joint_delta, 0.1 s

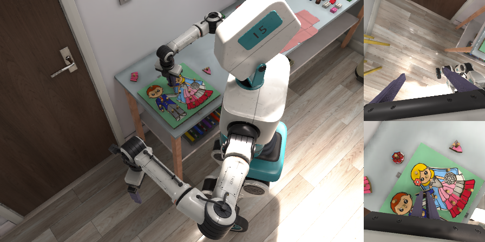R joints 78 41 -86 101 -103 98 -20, 452 -226 69, -3 -18 -98, -98 18 0, 10. L joints -3 112 16 113 116 -92 27, 349 404 267, 0 0 -100, 0 -100 0, 128. Torso joints 308. Base. Camera 84 754 1304, 17 -52 -84, -96 -28 -2

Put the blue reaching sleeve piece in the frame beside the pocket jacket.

R493449502482500501558490 L500500500500501500500500
